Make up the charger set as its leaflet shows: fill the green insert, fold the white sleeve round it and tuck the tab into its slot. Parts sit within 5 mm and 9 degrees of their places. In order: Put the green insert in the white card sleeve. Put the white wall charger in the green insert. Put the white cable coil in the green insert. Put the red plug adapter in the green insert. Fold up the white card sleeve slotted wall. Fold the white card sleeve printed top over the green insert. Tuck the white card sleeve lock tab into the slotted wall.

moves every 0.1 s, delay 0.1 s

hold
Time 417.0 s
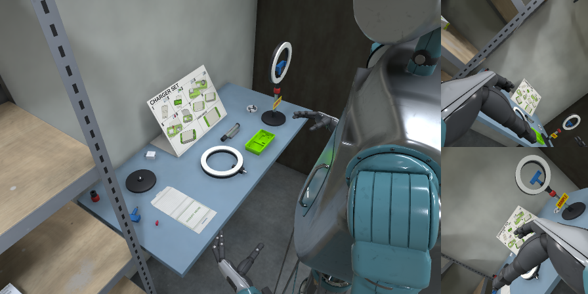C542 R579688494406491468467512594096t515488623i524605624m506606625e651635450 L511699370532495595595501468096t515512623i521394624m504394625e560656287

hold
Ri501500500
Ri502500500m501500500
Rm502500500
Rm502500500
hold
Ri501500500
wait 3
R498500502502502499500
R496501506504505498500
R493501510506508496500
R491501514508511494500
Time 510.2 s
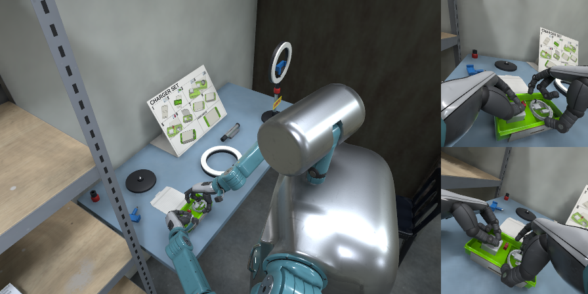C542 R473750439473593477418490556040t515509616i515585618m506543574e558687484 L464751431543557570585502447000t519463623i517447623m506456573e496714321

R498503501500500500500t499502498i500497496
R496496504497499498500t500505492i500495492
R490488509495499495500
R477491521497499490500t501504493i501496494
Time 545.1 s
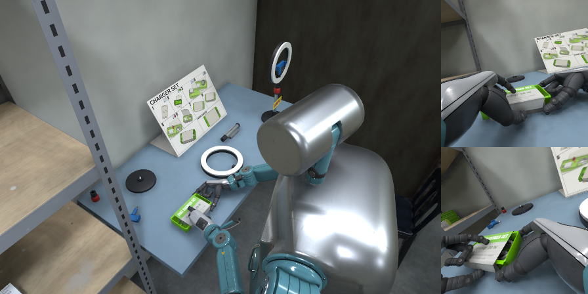C542 R478758451446539425419500558059t516499625i515600625m506545563e586709461 L476754433490572569584543467028t516477624i518412625m507455564e510719321

L500514499496500495500t500494499i498520499m500500499
Lt500495499i498519499
Li498518499
R499501501500500500500 Lt500496499m500500499
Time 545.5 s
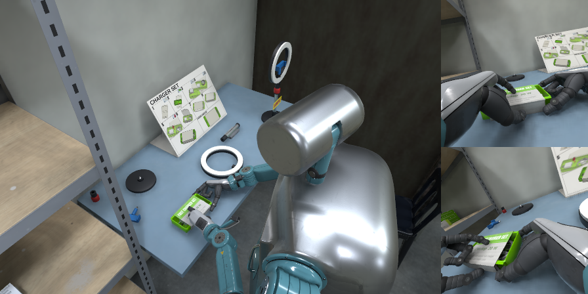C542 R478758451446539425419500558059t516498625i516600626m506545563e586709461 L476754433491572568585541467026t515475623i518413625m507455563e509719321

hold
hold
hold
R499501501500500500500
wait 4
Rt498505501i500493502 L500513499496500497500t500497499i498517499
Rt500499500i500499500 L499512500497500498500
Ri500501500 L498510501
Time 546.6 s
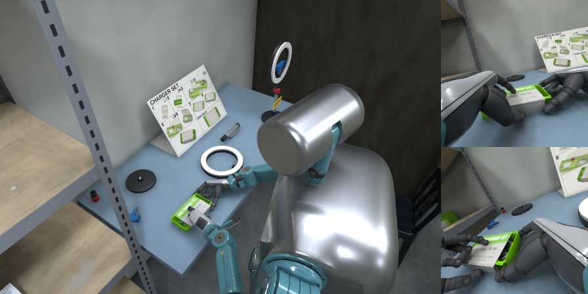C542 R478758451446539425419500559060t516497625i516599626m506545563e586709461 L476754433490573568585542467026t515475623i518413625m507455563e509719321

Rt500499500i500501500 L498508501498500498500
Rt500499500i500502499 L498507501498500499500i498515500
Rt500498500i500502499 L498506501498499499500t501496500
Rt499493498i500505498m500499504 L498504501499499500500i499512500
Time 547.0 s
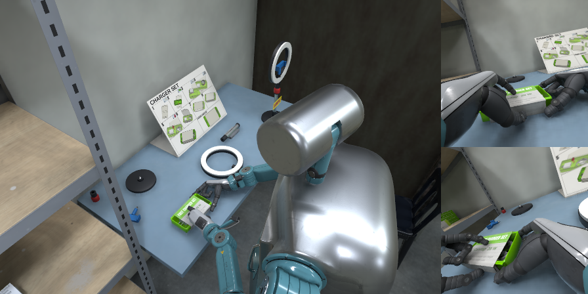C542 R478758451446539425419500559063t516495625i516601625m506545563e586709461 L475754433489572568584544467027t515478623i517416625m507455563e510719321

Rt499492498m500500506 L498503501
Rm500500506
Rm500500506 L500503499498500498500t500495499i499509499
Rt499500500m500499505 L501503498498500497500t500497499i499506499m500500501
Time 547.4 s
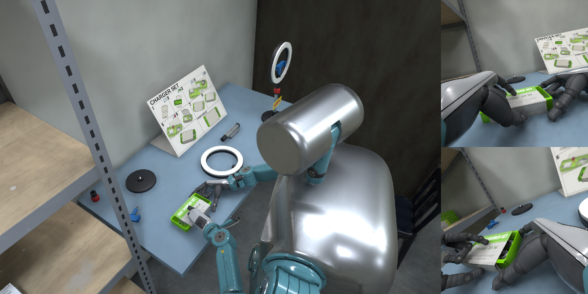C542 R478758451446539425419500558073t515487623i516606623m506544569e586709461 L475754434488572568584544468027t515479624i516418626m507455563e510719322

Rt500501500 Lt500499500i499505500m500500502
R500500500m500500502 L501504499i499503500m500501503
L501504499499500498500t500500501m500501504
Lt500501500m500501504
